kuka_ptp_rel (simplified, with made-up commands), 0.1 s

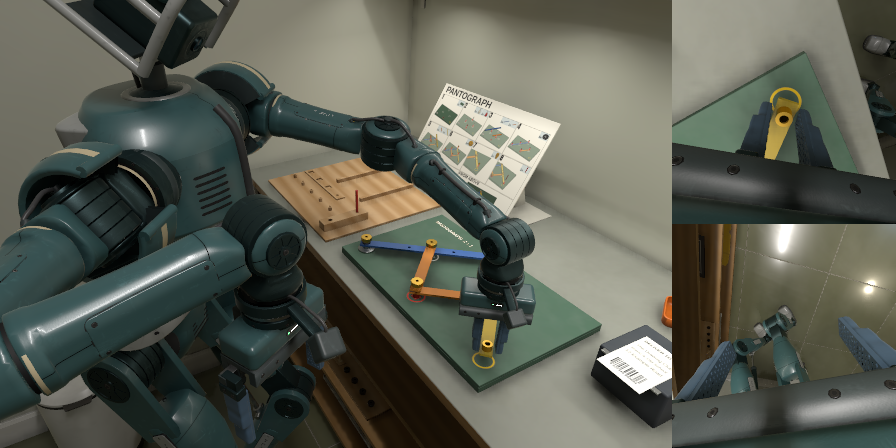R joints 126 81 -114 132 -77 95 -106, 311 -312 231, -1 0 -100, -38 -92 0, 110. L joints 82 -4 -100 44 91 -79 -43, 565 -13 61, -1 1 -100, -100 2 1, 27. Torso joints 399. Base. Camera 466 -663 676, -20 83 -52, 97 22 -3

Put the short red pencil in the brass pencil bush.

R: PTP_REL {A1 0.02, A2 0.05, A3 0.01, A4 0.06, A5 0.00, A6 0.02, A7 0.02}
L: PTP_REL {A1 1.12, A2 0.60, A3 0.66, A4 1.34, A5 0.17, A6 -1.11, A7 0.61}
L: GRIP(30.6)
